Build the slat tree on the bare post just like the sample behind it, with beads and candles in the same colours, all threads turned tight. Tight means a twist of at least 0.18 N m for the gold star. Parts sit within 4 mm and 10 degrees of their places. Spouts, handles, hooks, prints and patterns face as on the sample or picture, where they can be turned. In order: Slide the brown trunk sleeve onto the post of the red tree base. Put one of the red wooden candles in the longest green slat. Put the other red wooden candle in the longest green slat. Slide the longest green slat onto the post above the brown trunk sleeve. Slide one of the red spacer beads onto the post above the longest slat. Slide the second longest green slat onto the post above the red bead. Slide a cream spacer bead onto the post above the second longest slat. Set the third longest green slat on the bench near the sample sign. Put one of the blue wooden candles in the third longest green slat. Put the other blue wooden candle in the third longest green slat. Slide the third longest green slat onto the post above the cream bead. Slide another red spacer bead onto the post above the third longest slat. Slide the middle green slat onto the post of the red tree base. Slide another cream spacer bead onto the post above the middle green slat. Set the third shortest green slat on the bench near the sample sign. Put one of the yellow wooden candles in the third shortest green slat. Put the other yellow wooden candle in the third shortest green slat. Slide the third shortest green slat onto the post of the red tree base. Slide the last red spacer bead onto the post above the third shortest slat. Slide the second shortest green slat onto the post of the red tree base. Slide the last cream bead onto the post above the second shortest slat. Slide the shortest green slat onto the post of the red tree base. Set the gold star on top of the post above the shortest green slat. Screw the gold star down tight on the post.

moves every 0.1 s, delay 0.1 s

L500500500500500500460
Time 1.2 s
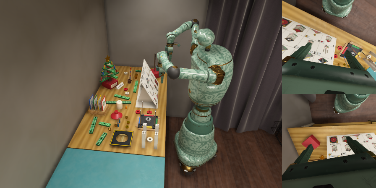C535 R569722721501600500508500400110e628644756 L544733635501600500508499400110e559677564

R500500500500507500500 L502502499500501500460
R501499500500519500500 L505506497501503500460
R501499499500532500500 L507515493502507499484
R501499499500543500500 L510525490502510498500
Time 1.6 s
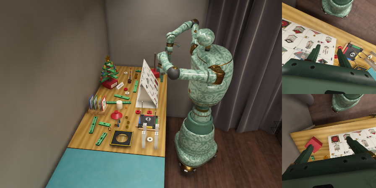C535 R569722721501600500489501401110e628644756 L545735634501600501505500400054e559678563

R500500499500549500500 L513534488503513497500
R500500500499552500500 L517541486505516496500
R500500500499552500500 L521544485506518496500e508548474
R501499500500552500500 L525544486507518496500
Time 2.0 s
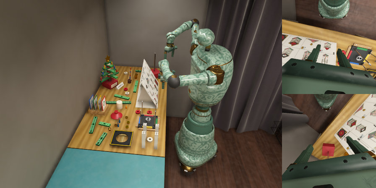C535 R569722721501600499420500440110e629644756 L553752628508599507481508402054e560696553

R501499499500552500500 L527543487509517497500
R500499499500551500500 L528542488510516498500
R500500500499551500500 L529541489510516499500
R500500500499552500500 L531540489511516500500
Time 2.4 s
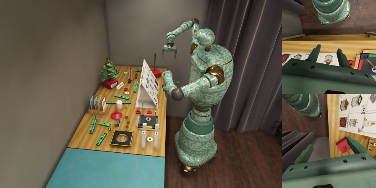C535 R569722721500600499401500511110e629643755 L565770623514597518458522412054e569715542

R501500500500552499500 L532541488512515501500
R501499500500552499500 L532542487512514503500
R500499500500552500500 L530543484511513505500
R500500500500552500500 L527544482510512507500e546529473
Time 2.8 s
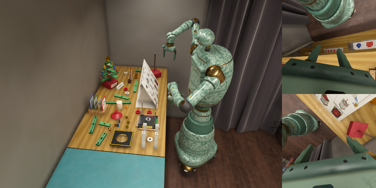C535 R569721721500600499436501577110e629642754 L578788618515594532440534428054e585730530

R501500500500551500500 L522545478507511509500
R501500500500551500500 L518546473503510511500
R500500500500552500500 L514545468500509512500
R500500500500552500500 L511544465497508512500
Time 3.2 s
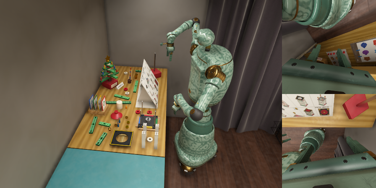C535 R569722721499600500507500600110e629640753 L586808607507593536425529440054e602737520

R500499500500552500500 L508543463495507511500
R500499500499551500500 L508542461493507510500
R500500500499544500500 L509541459491507510500
R500500500500533500500 L509539458490507509500
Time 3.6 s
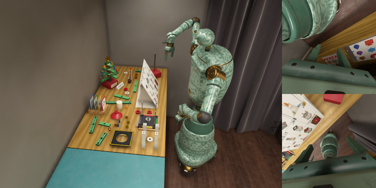C535 R569722721499600500571501571110e629639752 L590826591496596527416511447054e613738516

R501495500500520500500 L511538456489508507500
R501487500500508500500 L514536456488508505500
R502477504 L517535456488508504500
R504468509 L520534456488508503500
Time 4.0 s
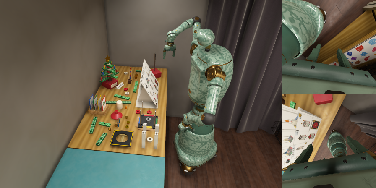C535 R569716722499600500582501557110e632636750 L596842573490599512410496457054e619740515

R507469519e524499496 L524533458488508502500
R510478529e526508502 L529531461488508500500
R513489538e526511503 L534529464488508498500
R515496545e525515504 L538528467489508497500
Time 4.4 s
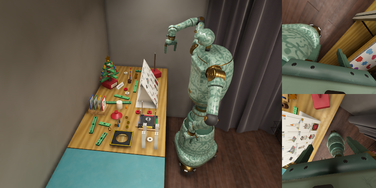C535 R573707733499600500582501557110e643638750 L608856556491599496405490470054e624743516

R515499544e521511501 L542527472491508496500
R513501539e515505498 L547525477492508494500
R510501530 L549522484493507493500
R507500521 L550519489495506492500
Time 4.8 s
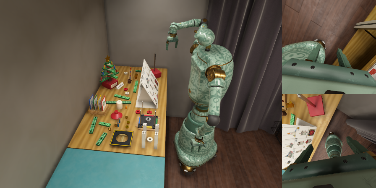C535 R578706749499600499582501557110e651641750 L628867546497599485402495482054e630748521

R504500513 L546516495497505493500e509511514
L539512500498504494500
L529508502498503495500
L520504502499502496500
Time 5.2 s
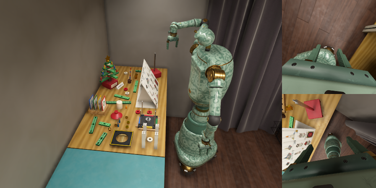C535 R579706752499600500582501557110e651641749 L644872545505598482401503488054e634752527

L511502502
L504501501500501499500
L501500500
hold
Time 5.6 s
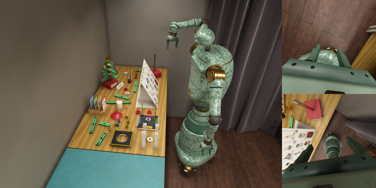C535 R579707752499600500582500557110e651641749 L647873546507598482401505490054e635753528

hold
B500498504
B500495515
B500489531
B501484546
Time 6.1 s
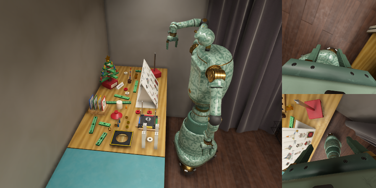C535 R576706751499600500581501559110e646641752 L650873547507598482401505487054e639752530

B501480558
B502477566
B502475571
B502474573
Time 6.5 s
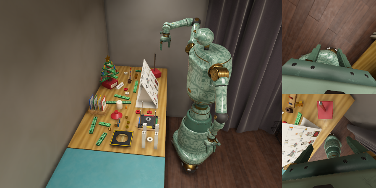C535 R554706746499600500569500572110e621641759 L663873558510598483405505470054e656752539

B501475571
B501477565
B501480556
B501485544
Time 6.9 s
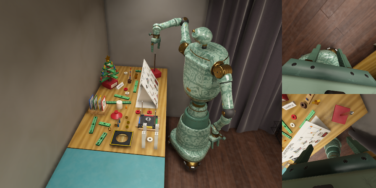C535 R531707735499600500553500585110e595641761 L675873573514598486413505451054e672752553

B501490530
B500495514
B499497509
B497494517
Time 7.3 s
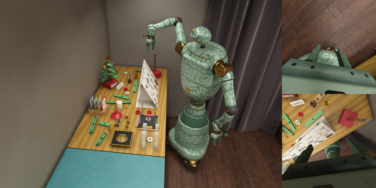C535 R522707730499600500546500589110e587641761 L679873579515598487417505445054e677752558

B495489533
B493484548
B491480560
B490478568
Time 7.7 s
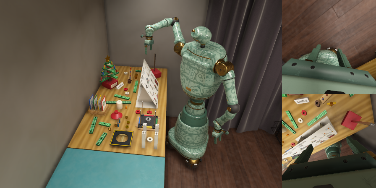C535 R514707722499600500537500593110e573641760 L686873589516598489423505436054e688752570

B490476572
B490476572
B490477569
B491480562
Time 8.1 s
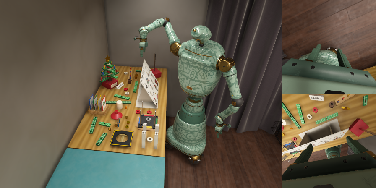C535 R500707706499600500516500599110e550641755 L696873612518598492438505421054e702752593

B492483552
B494487539
B497492524
hold
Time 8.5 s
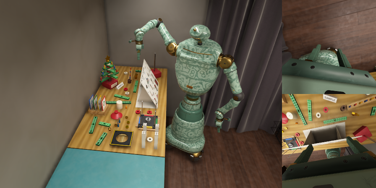C535 R493707693499600500502500600110e537641749 L700873627519598495450505413054e708752607

hold
hold
hold
hold
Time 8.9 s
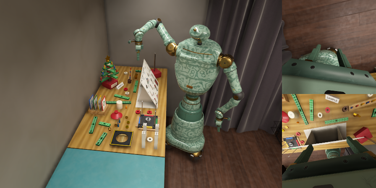C535 R493706692499600500502500600110e537641749 L700873628519598495451505413054e708752607

hold
hold
R496500507500500500460e500506504
R489500515500502501460e500511508
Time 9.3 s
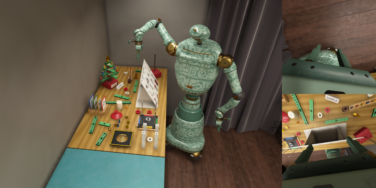C535 R492707693499600500502500600108e537642750 L700873628519598495451505413054e708753607

R482503524500505502460e504509509
R478506530500508504478e507505508
R477509532501512506500e508504507
R478512530502516508500e506504506
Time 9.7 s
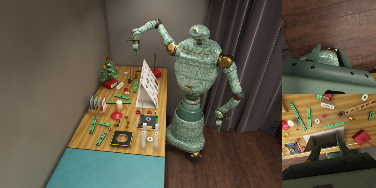C535 R484709704494600500513501599055e539645754 L700873628519598495451505413054e708752607

R480516526503518508500
R482517522503518508500
R485519520503518508500
R487520518504518508500
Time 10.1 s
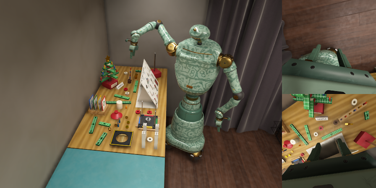C535 R476716714484598506538500592055e540647755 L700873628519598495451505413054e708752607

R488521517504518508500
R489523516504517507500
R491524514505517507500
R492524513506518506500e486507496
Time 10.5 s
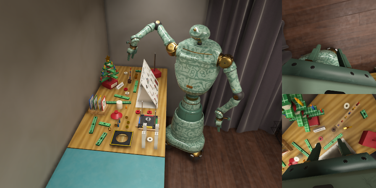C535 R471726721476596518560500580055e537649754 L700873628519598495451505413054e708752607

R493525512506518506500
R493526511506517506500
R494526511507517505500e478504488
R496526510507518505500
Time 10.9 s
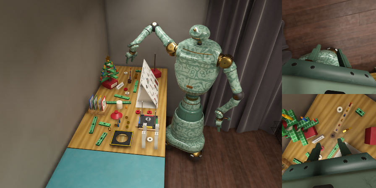C535 R468737726475591532579500562055e529652751 L700873628519598495451505413054e708752607

R497526509507518505500
R497527508507518504500
R498527508507518503500
R499527507508517503500
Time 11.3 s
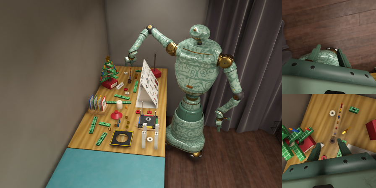C535 R467749730480586547592500539055e518658745 L700873628519598495451505413054e708752607

R500527506508517503500
R500527505508518502500
R501527504508518501500
R501529504508517500500
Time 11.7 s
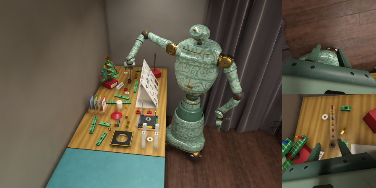C535 R467760732492579561599500514055e509670739 L700873628519598495451505413054e708752607

R502532504508516500500
R502534503507514500500
R501534502505511500500
R501531501503507500500
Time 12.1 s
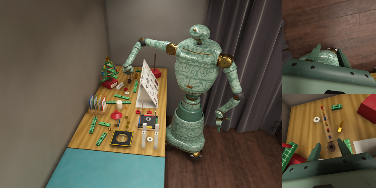C535 R467773733504572569600499494055e504682734 L700873628519598495451505413054e708752607

R501524500502504500500
R501517500
R500509500
hold
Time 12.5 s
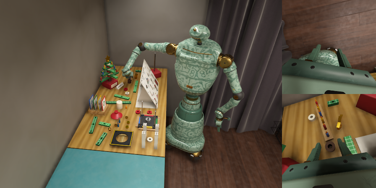C535 R467783734508571570599500489055e502693730 L700873628519598495451505413054e708752607

hold
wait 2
R500506501
R500513501
R500519500
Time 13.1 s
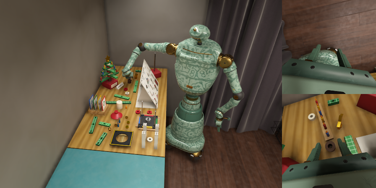C535 R467784734508571570599500489055e502695729 L700873628519598495451505413054e708752607

R499521500
R500518500
R501513500
R500507500
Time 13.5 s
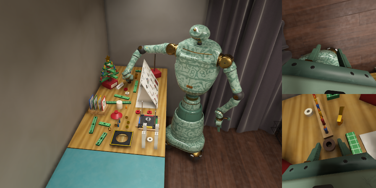C535 R467792734508571570599500489055e502701726 L700873628519598495451505413054e708752607

hold
hold
R501499500500500500460
R501499500500500500460
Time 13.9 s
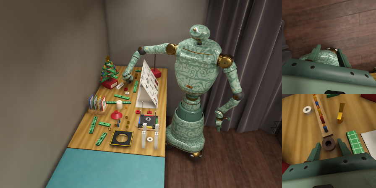C535 R467794734508571570599500489054e502702726 L700873628519598495451505413054e708752607

R500500500500500500460
hold
hold
hold
R500492500
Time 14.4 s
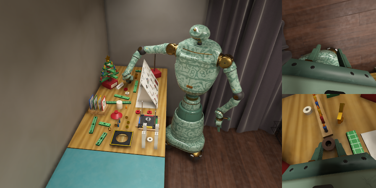C535 R467793734508571570599500489038e502702726 L700873628519598495451505413054e708752607

R500482500
R500469501
R500459500
R498451500
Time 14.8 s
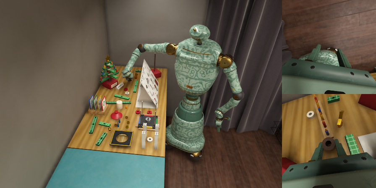C535 R467782734507571570599500490038e502692730 L700873628519598495451505413054e708752607

R496448500500500500500
R494449501500498500500
R492452500500494500500
R488456500501489500500e509476510
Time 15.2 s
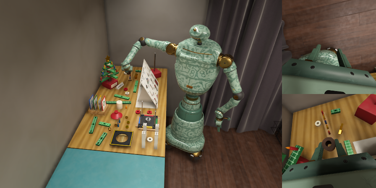C535 R464760734504571570600500494038e505678735 L700873628519598495451505413054e708752607

R486460500501485500500
R486466500500483500500
R487472500500482500500
R487477499500482500500
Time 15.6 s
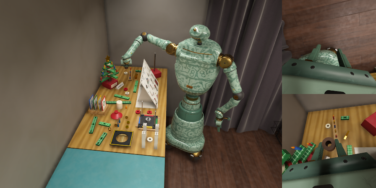C535 R459746733488571569598500517038e509669739 L700873628519598495451505413054e708752607

R487479499500482500500
R487480499500482501500
R487481499500482501500
R487482498500481500500
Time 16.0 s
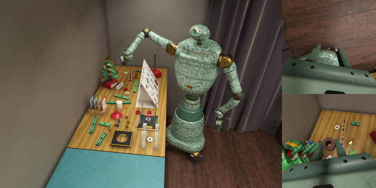C535 R453737732470571564590500543038e514661742 L700873628519598495451505413054e708752607

R487483498501481500500
R486483498500482501500
R486483497500482501500
R486484497500482500500
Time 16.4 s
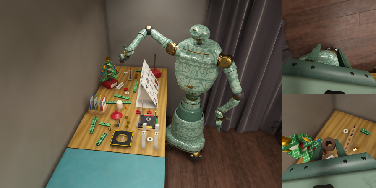C535 R447730731453571553575500566038e519656745 L700873628519598495451505413054e708752607

R486485497500483500500
R488487498500486500500
R490490498500488501500
R493493498500491501500
